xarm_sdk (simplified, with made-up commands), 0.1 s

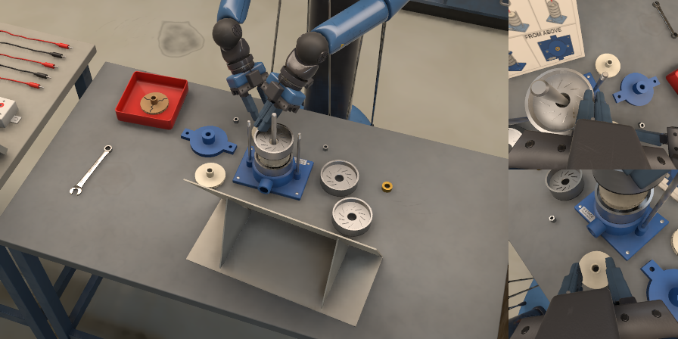R 374 -72 77, 35 54 -77, 84 -54 0, 38. L 476 -39 150, 52 -37 -77, -58 -82 1, 5. Base. Camera 1539 325 1426, -57 -21 -79, -32 95 -1
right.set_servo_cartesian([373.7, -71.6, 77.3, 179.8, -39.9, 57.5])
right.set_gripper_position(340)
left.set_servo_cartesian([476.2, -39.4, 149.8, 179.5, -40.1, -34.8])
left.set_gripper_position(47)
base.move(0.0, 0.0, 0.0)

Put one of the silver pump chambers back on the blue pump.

right.set_servo_cartesian([373.4, -71.3, 77.5, 179.8, -40.0, 57.5])
left.set_servo_cartesian([474.8, -38.8, 133.1, 180.0, -40.1, -35.0])
left.set_gripper_position(3)
base.move(0.1, 0.1, 0.0)
